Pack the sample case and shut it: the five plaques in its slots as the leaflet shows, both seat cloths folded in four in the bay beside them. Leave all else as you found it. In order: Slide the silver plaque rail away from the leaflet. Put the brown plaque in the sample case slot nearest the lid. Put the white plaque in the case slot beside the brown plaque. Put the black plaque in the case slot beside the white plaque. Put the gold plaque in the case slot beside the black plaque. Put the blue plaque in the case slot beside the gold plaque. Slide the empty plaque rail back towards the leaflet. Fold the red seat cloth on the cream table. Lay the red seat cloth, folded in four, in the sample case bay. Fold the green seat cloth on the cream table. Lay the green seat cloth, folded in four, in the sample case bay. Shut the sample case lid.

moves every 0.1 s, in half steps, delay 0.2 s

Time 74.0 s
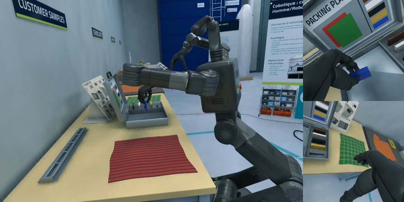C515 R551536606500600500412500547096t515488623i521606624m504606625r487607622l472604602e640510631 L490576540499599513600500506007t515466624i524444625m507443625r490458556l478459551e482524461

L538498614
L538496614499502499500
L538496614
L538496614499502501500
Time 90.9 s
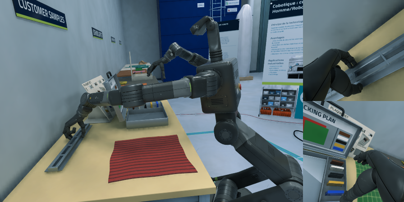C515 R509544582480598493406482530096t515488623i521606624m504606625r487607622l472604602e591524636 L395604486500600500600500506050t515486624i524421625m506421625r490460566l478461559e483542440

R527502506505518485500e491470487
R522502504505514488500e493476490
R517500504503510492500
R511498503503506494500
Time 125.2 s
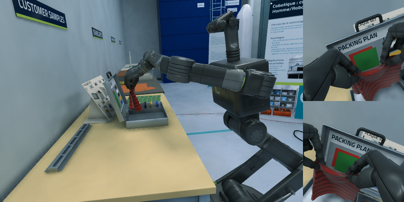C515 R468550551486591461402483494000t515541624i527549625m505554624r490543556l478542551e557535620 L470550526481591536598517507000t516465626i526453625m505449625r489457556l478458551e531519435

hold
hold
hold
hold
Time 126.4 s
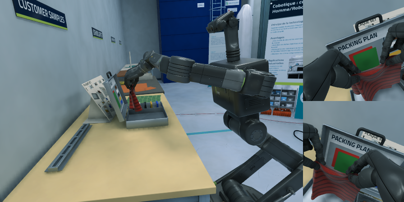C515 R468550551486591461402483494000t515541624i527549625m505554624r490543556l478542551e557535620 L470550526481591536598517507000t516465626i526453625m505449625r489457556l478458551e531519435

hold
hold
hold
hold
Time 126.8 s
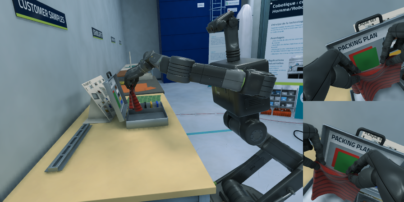C515 R468550551486591461402483494000t515541624i527549625m505554624r490543556l478542551e557535620 L470550526481591536598517507000t516465626i526453625m505449625r489457556l478458551e531519435

hold
hold
hold
hold
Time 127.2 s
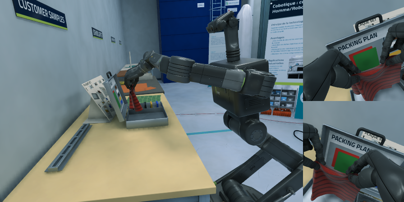C515 R468550551486591461402483494000t515541624i527549625m505554624r490543556l478542551e557535620 L470550526481591536598517507000t516465626i526453625m505449625r489457556l478458551e531519435

hold
hold
hold
hold
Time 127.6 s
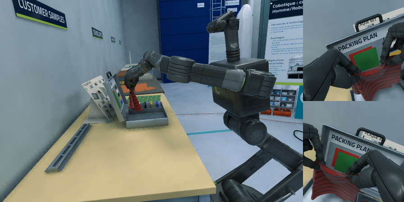C515 R468550551486591461402483494000t515541624i527549625m505554624r490543556l478542551e557535620 L470550526481591536598517507000t516465626i526453625m505449625r489457556l478458551e531519435

hold
R499498496 L496500496
R481498493 L478500493
R461502492 L458504489
R454522491 L454524488
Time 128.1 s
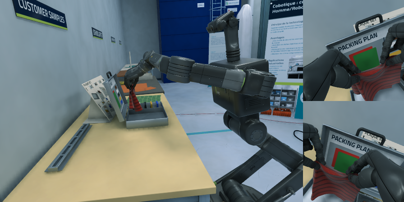C515 R468550551486591461402482494000t515541624i527549625m505554623r490543556l478542551e557535620 L470549526481591536598517507000t516465626i526453625m505449625r489457556l478458551e531519435

R462544491 L460548488
R482564495 L479566492e493534501
R500572497 L499574496
R518572500 L517576495500502500500
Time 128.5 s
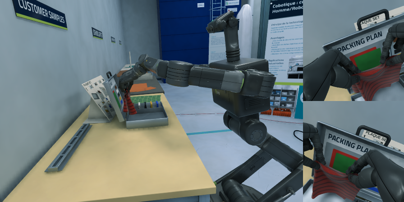C515 R460556550486591461402483494000t515541624i527549625m505554623r490543556l478542551e552536616 L461555525482591536598517507000t516465626i526453625m505449625r489457556l478458551e530523437

R531570499500500497500 L530576497500502497500
R548564500502500493500 L545566497502500493500
R564556502502498490500 L561556499502498490500e498522486
R573548504502498490500 L574550501502500490500e499518484
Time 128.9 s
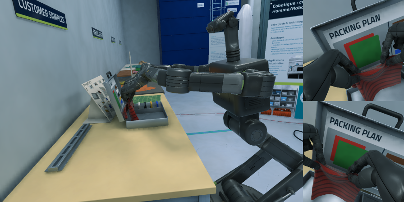C515 R463570550487591461401484494000t515541624i527549625m505554623r490543556l478542551e554540618 L465570525483592536599516506000t516465626i526453625m505449625r489457556l478458551e529530435

R576546504501500489500 L576548501499500490500e499518490
R575544502502500490500 L574548501500500492500e499522490
R572546502500500492500 L571550501500500492500e499524493
R569546502502498493500 L569548499500500492500e499524496
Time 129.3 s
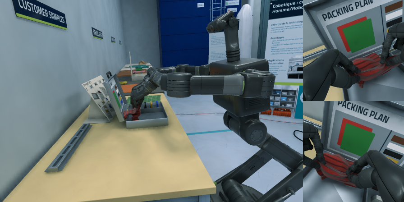C515 R477580551493592462401490494000t515541624i527549625m505554624r490543556l478542551e563542623 L479579526489592537599510506000t516465626i526453625m505449625r489457556l478458551e529533432

R568546504500498494500 L568546501e500526497
R568546504500498494500 L568548501500500494500e500528500
R565544503 L565548501e500528503
R558542502502500496500 L559546500e498528504
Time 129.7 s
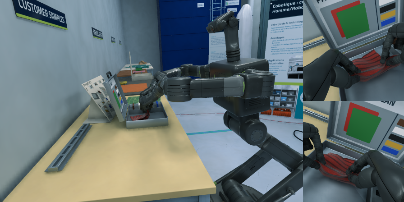C515 R490589552497593462400494494000t515541624i527549625m505554624r490543556l478542551e571543627 L492589527493593537600506506000t516465626i526453625m505449625r489457556l478458551e529537431

R551540500502500496500 L551540500500500497500e500526506
R541534501 L540536499502500496500e500524506
R533530500500500497500t503524489 L531530499502500496500i494511495m500511493
R521518500500500497500t502515493i495494497m501497498r500499502l500499501 L520520498t501479492i496504498m501505496r500501502l501501501
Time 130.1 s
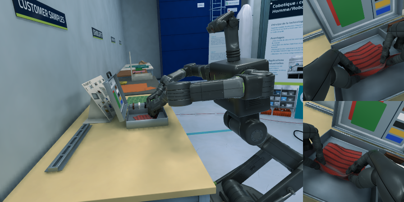C515 R501597552499593462400496494000t515541624i527549625m505554624r490543556l478542551e579543629 L502597527495593537600503506000t516465626i526453625m505449625r489457556l478458551e529542432

Rt501497499i497507500m501507501r500499503l501499503 L511508498t500497497i500491500m502491499r501504504l501503503
Rt500484500i497517501m501514501r500498508l501498507 Lt500510499i501482500m502483500r500502508l501502504
R501500499t500481501i499519500m500514502r500499505l500499504 Lt499514500i500482501m500483501r500501507l500501507
Ri499514499m500509501 Li499486500
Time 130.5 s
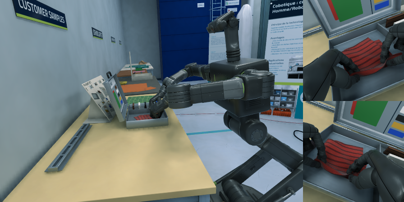C515 R504600553500593462400498494001t515540623i525554625m506559624r490542559l478541553e581543630 L506600527496593537600502506003t516463624i524446625m506444624r490460559l479460553e529544432

Rt500495500i499506499m500503500r500500502l500500502 L503498500500500500500t500505500i500495499m500496500r500500502l500500504
Ri499501500 Li500499499r500500501l501500502
R501494499t500498500i500502500m500502500r500500502 L501494499i500499500
R501478499t500495500i500504500m500504500r500500502 L501478499t500505500i500495500m500496500
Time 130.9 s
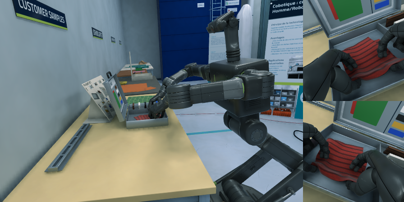C515 R504601553500593463400498494031t515524624i524570625m506570625r490541564l478540558e581543630 L506601527496593537600502506031t515476624i524430625m506430625r490460565l478461560e529545432

R497464500t500497500i500503500m500503500l501499501 L497464497t500503500i500497500m500497500
R480464505500500497500t500493500i500507500m500507500 L480464496501500499500t500508500i500493500m500492500
R461480511t500491500i500509500m500509500 L462480494500500497500t500509500i500491500m500491500
R463508509500498497500 L463508495500500497500
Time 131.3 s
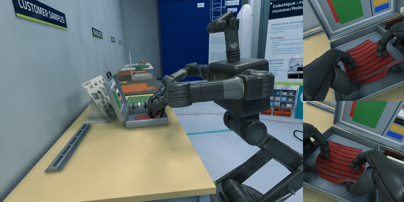C515 R503596553500593463400498494038t515520624i523573625m506574625r490540566l479539559e582542630 L505596527496593537600502506038t515480624i524427625m507427625r490460566l479461560e529543432

R478532506 L478534496e500514503
R494544503 L494544497
R501532499 L503534497
R503498497 L504500499l500500499
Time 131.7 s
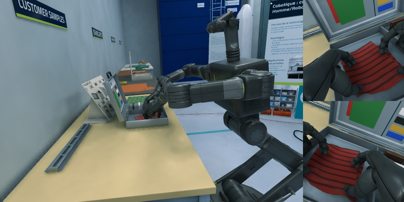C515 R497599555503593463400500493055t515512624i524582625m506582625r490540566l479539559e578543629 L499599527498593537600500506054t515488624i524418625m507418625r490460566l479461560e529544431

R501462499 L504472499
R500428500 L503436500
R501408499 L501410499e500448494
R504414496 L503414497e501448499
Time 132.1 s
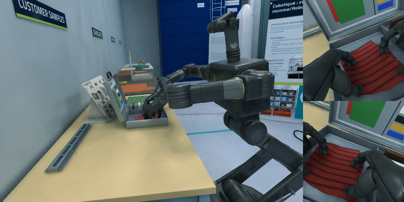C515 R497598555502593462400500494055t515512624i524582625m506582625r490540566l479539559e577544629 L499598527497593537600500506055t515488624i524418625m507418625r490460566l479461559e529544431

R503434497 L503432497e503460500
R501464499 L501462499e501480501
R501484499 L501484499
hold
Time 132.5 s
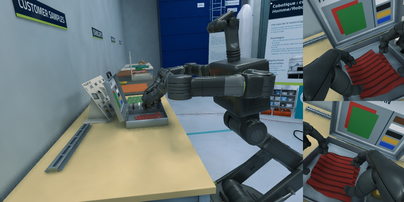C515 R497583555502593463400500493055t515512624i524582625m506582625r490540566l479539559e578541629 L499583526497593537600500506055t515488624i524418625m507418625r490460566l479461559e529535430

hold
hold
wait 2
R500498497 L502498496
hold
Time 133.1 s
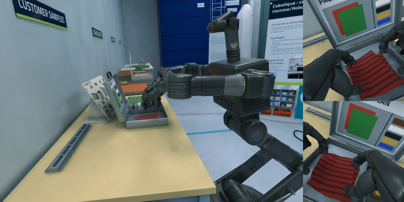C515 R498582555502593463400500493055t515512624i524582625m506582625r490540566l479539559e579541629 L499582527497593537600500506055t515488624i524418625m507418625r490460566l479461559e529534430

R502496496 L502498496
hold
hold
hold
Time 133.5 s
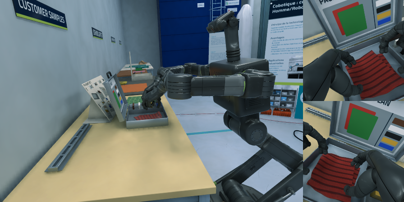C515 R497582555502593463400500493055t515512624i524582625m506582625r490540566l479539559e578541629 L499582526497593537600500506055t515488624i524418625m507418625r490460566l479461559e529534430

R494498505507500502500t500507500i500495500m500495500 L498498483493500498500t500495500i500505500m500504500
R485498516515502502500 L490498466486500499500
R474498528527502503500i500495500m500495500 L479498441475500499500t500495500i500505500m500505500
R468500537534502505500t500500501i500500501m500500501 L473500425467500500500t500496500i500504500m500504500
R464500541537500505500t501506500i500497500m500497500r500500499l500500499e468494488 L470500419462500499500t501495500m500502500e506464486
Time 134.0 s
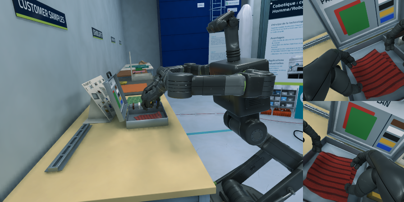C515 R495582557501595469400500494045t515517624i524577625m506578625r490540566l479539559e577541628 L498582522498595531600500506047t515484624i524422625m507422625r490460566l479461559e529533429

R464502541537500505500t500501500i500498500m500498500r500499500l500500501 L472502421462500499500t500499500m500501500e506466489
R471500534531502504500t500506499i500496499m500496499r500500499l500501500 L476500435470500500500t500496500i500502500m500502500e506472492
R482500525523502501500t500499500i500499500m500499500r500500501l500500501 L485500454479500500500t501487498i499507499m500507499r500500498l500500498e503488494
R491496511 L493496474487500501500t500498500i500501500m500501500r500500501l500501500e501492501
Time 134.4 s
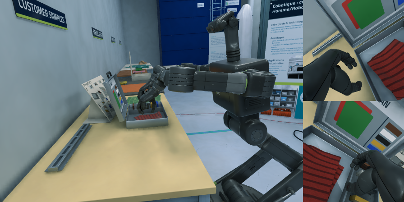C515 R488583566499600492400498494040t515520624i523575625m506575625r490540566l479539560e571540627 L492583506498600507600501506040t515480624i524426625m507425625r490460566l479461559e531527425

R498498504506500500500 Lt500505501i500498501r500500501l500500501
Lt499508501m500497501
Li500498500
hold
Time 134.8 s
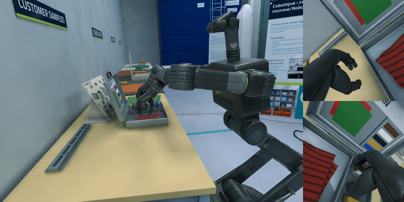C515 R486583569498600500400498495039t515520624i524574625m506574625r490540567l479539560e568540625 L490583501498600500600502506036t515478624i523427626m507427625r490460566l478461559e531525424

B500498500
B500494499
B501487499
B502480498
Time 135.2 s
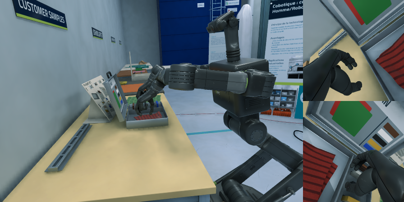C515 R486583569498600500400498495039t515520624i524574625m506574625r490540567l479539560e568540626 L490583501498600500600502506040t515481624i523426625m507426625r490460566l478461560e531525425

B502473497
B502467496
B503461495
L503498500 B503456495
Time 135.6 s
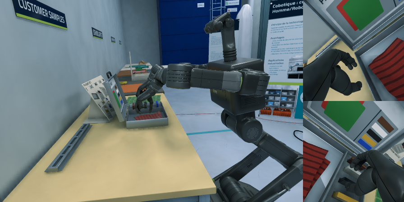C515 R485583580498600500400498495039t515520624i524574625m506574625r490540567l479539560e568540634 L488583511498600500600502505040t515481624i523426625m507426625r490460566l478461560e529525433

B503451494
B504448494
B504444493
B504440493
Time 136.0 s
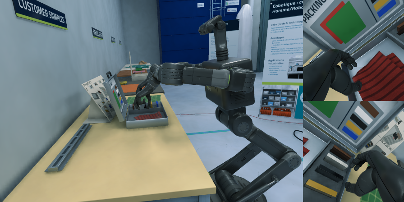C515 R483583601498600500400498497039t515520624i524574625m506574625r490540567l479539560e567540653 L485583533498600500600502503040t515481624i523426625m507426625r490460566l478461560e525525453

B504439493
B505438493
B505437493
B504437493
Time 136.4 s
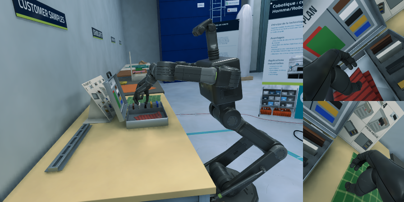C515 R481583630498600500400498499039t515520624i524574625m506574625r490540567l479539560e566540679 L481583562498600500600502501040t515481624i523426625m507426625r490460566l478461560e520525480

B504437493
B504440493
B504442493
B504445493
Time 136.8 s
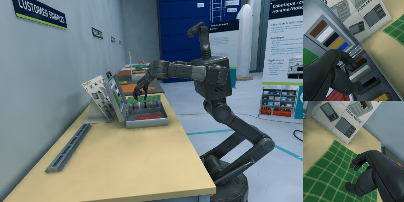C515 R479583659498600500400498501039t515520624i524574625m506574625r490540567l479539560e565540707 L478583591498600500600502499040t515481624i523426625m507426625r490460566l478461560e515525508

B504450494
B503455495
B503459496
B502464496
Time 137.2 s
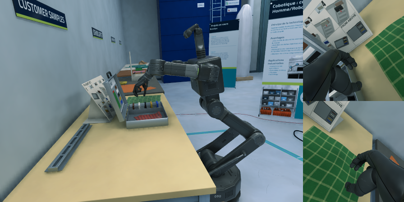C515 R478584685498600500400498503039t515520624i524574625m506574625r490540567l479539560e565540731 L476583617498600500600502497040t515481624i523426625m507426625r490460566l478461560e511525534

B502471496
B502477497
B501484498
B500491499
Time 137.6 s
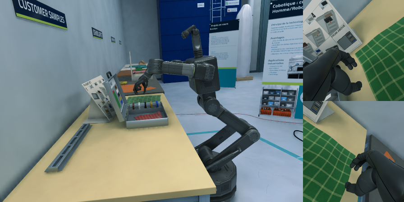C515 R478583701498600500400498504039t515520624i524574625m506574625r490540567l479539560e565540747 L475583633498600500600502496040t515481624i523426625m507426625r490460566l478461560e509525550

hold
hold
hold
hold
